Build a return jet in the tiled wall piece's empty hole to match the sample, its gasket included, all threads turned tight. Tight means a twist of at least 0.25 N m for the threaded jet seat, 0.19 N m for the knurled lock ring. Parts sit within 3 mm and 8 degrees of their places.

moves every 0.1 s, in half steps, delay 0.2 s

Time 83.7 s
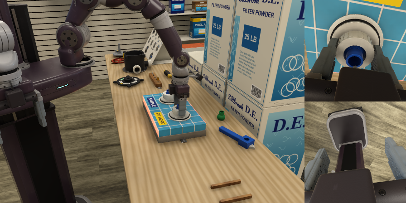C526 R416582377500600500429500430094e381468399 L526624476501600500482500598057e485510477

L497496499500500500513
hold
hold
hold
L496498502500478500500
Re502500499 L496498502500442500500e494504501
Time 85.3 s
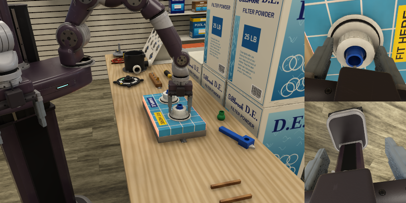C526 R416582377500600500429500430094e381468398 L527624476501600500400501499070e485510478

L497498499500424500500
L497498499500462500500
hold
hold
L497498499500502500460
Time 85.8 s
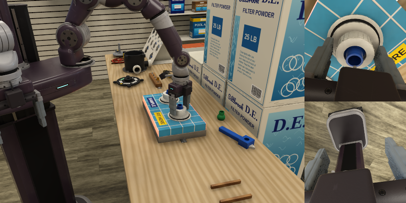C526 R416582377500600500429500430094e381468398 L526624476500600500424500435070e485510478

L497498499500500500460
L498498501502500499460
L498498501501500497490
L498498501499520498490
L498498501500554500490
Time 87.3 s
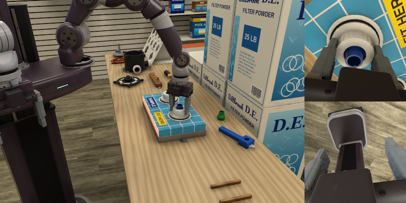C526 R416582377500600500429500430094e381468398 L526624476500600500416500555057e486510477

L498498501500542500500
L497498499500524500500
hold
hold
L497498499500506500537
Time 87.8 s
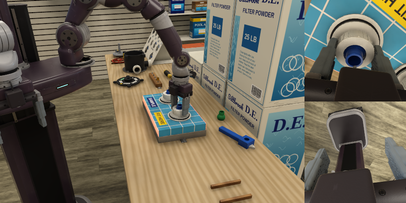C526 R416582377500600500429500430094e382468398 L526624476500600500441500581058e485511478

hold
hold
hold
L496492502
L496472502
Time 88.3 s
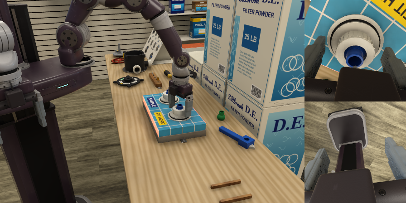C526 R416582377500600500429500430094e382468398 L527624476500600500443500582094e485511477

L498448501
L500424500
L502410504
L509406509
L516410512
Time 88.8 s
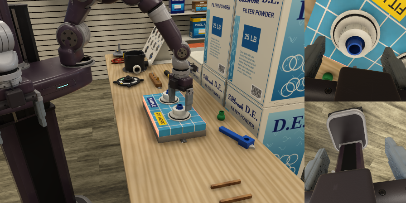C526 R416582377500600500429500430094e381468398 L527615476501600500444500583094e481504478

L519430515
L517450516
L510474510
hold
hold
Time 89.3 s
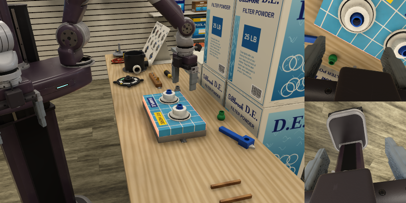C526 R416582377500600500429500430094e382468398 L531595479500600500444500583094e476494479

hold
hold
hold
hold
hold
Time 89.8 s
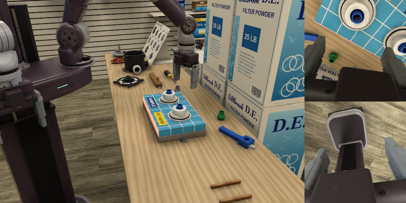C526 R416582377500600500429500430094e382468398 L532594479500600500444500583094e477494480

hold
hold
hold
hold
hold
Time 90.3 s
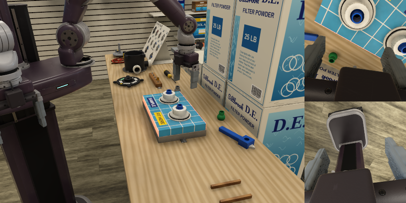C526 R416582377500600500429500430094e382468398 L532594479500600500444500583094e477494480

done
